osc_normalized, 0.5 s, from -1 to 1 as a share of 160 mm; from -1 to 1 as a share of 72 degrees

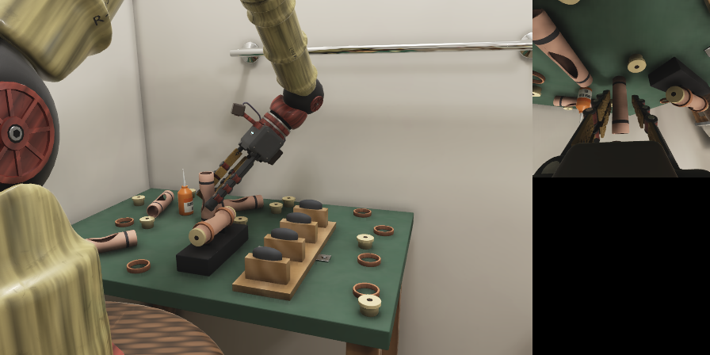R 656 -99 62, -16 69 -71, -97 -22 0, 44. Camera -233 -183 336, 97 -3 -26, -4 -100 -2

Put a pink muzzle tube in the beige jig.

[-0.002, 0.016, 0.008, 0.000, 0.000, 0.000, 0.34]
